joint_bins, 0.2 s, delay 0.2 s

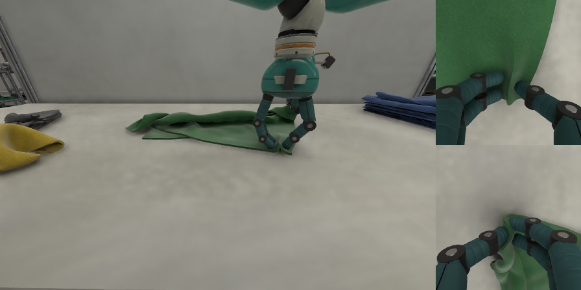R joints 110 50 -78 59 96 -91 -147, 635 -214 852, -8 -1 -100, -100 0 8, 0, tips 0 -7 142, 12 8 145, -12 10 145. L joints 120 18 -86 74 -83 79 -31, 478 -123 818, -1 -1 -100, -36 -93 2, 13, tips 0 16 145, 12 -14 145, -12 -14 145. Torso joints 387. Base. Head 0 25. Camera 188 0 944, 91 0 -42, 0 -100 0

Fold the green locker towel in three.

128 128 128 128 128 128 128 0 128 128 128 128 128 128 128 128 128 128 128 128 128 128 128 128 0 128 119 124 128 135 125 128 135 125 128 128 128 128 128 128
